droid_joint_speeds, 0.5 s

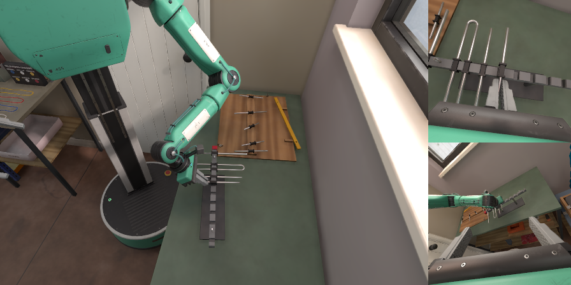R joints -16 37 23 142 -86 78 -10, 363 -235 471, 33 82 -47, 74 -53 -41, 110. L joints 30 30 -72 101 8 -103 -59, 488 207 141, 31 49 -81, 85 -53 0, 5. Torso joints 930. Base. Camera 911 -9 908, -56 34 -76, 51 86 1

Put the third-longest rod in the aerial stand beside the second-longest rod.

[0.00, 0.00, 0.00, 0.00, 0.00, 0.00, 0.00, 0.00, 0.00, 0.00, 0.00, -0.01, 0.00, 0.01, 0.00, 1.00, 0.000, 0.000, 0.000, 0.000]
